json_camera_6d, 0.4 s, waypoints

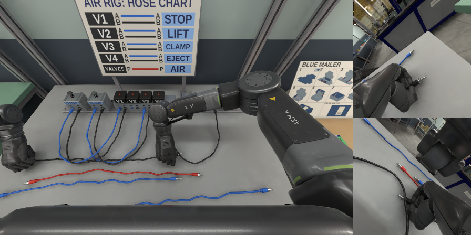R -25 171 577, 0 58 82, 18 80 -57, 0, tips 18 37 105, 19 53 106, 7 43 72, -10 41 64, -21 39 57. L -612 188 564, 0 58 82, -11 -81 57, 0, tips 18 -38 104, 19 -55 106, 6 -43 72, -10 -41 63, -21 -39 58. Base. Head 0 54. Camera 1425, 0 -58 -82
{"right": {"position": [-0.025, 0.171, 0.577], "rotation": [0.984, -0.142, 0.104, 0.176, 0.805, -0.567], "gripper": 0.000, "thumb": [0.018, 0.037, 0.105], "index": [0.019, 0.053, 0.106], "middle": [0.007, 0.043, 0.072], "ring": [-0.010, 0.041, 0.064], "little": [-0.021, 0.039, 0.057]}, "left": {"position": [-0.612, 0.188, 0.564], "rotation": [-0.994, 0.090, -0.064, -0.110, -0.812, 0.573], "gripper": 0.000, "thumb": [0.018, -0.038, 0.104], "index": [0.019, -0.055, 0.106], "middle": [0.006, -0.043, 0.072], "ring": [-0.010, -0.041, 0.063], "little": [-0.021, -0.039, 0.058]}, "base": [0.000, 0.000, 0.000], "head": [-0.001, 0.944]}

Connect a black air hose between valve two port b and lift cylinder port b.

{"right": {"position": [-0.043, 0.172, 0.573], "rotation": [0.984, -0.141, 0.105, 0.176, 0.805, -0.567], "gripper": 0.000, "thumb": [0.020, 0.058, 0.090], "index": [0.023, 0.034, 0.092], "middle": [0.007, 0.043, 0.067], "ring": [-0.010, 0.041, 0.059], "little": [-0.021, 0.040, 0.054]}, "left": {"position": [-0.612, 0.184, 0.558], "rotation": [-0.994, 0.090, -0.064, -0.110, -0.813, 0.572], "gripper": 0.000, "thumb": [0.021, -0.059, 0.092], "index": [0.023, -0.034, 0.093], "middle": [0.006, -0.043, 0.067], "ring": [-0.010, -0.041, 0.059], "little": [-0.020, -0.040, 0.055]}, "base": [0.000, 0.000, 0.000], "head": [-0.003, 0.943]}
